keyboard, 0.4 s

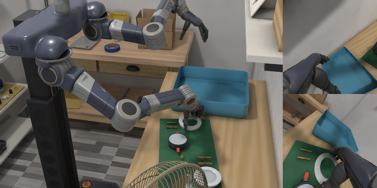R 203 934 1271, 1 100 0, 45 0 89, 96, tips 15 -12 122, 21 103 125, 4 102 125, -13 96 122, -28 97 106. L 241 658 1581, 0 100 0, -97 0 23, 96, tips 15 12 123, 21 -106 124, 4 -106 125, -13 -107 122, -28 -104 102. Base. Camera 1839, -1 52 85, 100 2 0

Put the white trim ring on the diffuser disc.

R> a49 r1 s63 q30 x12 thumb 0 -3 -1 ring 0 1 0
